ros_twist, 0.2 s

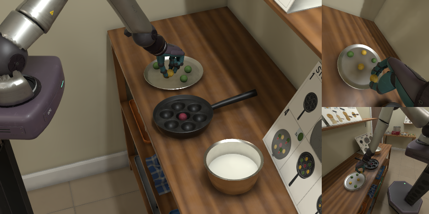R 396 468 72, 0 0 -100, 57 82 0, 20, tips 14 28 125, 24 62 126, 6 65 125, -10 41 60, -21 40 54. Camera 619 -1037 1120, -14 77 -62, 99 12 -7

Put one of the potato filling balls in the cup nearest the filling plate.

twist: {linear: {x: 0.071, y: -0.230, z: 0.070}, angular: {x: 0.01, y: -0.01, z: -0.42}}
gripper: {position: 0.005}
thumb: {thumb_x: 0.000, thumb_y: 0.000, thumb_z: 0.000}
index: {index_x: 0.000, index_y: 0.000, index_z: 0.000}
middle: {middle_x: 0.000, middle_y: 0.000, middle_z: 0.000}
ring: {ring_x: 0.000, ring_y: 0.003, ring_z: -0.009}
little: {little_x: 0.000, little_y: 0.000, little_z: 0.000}
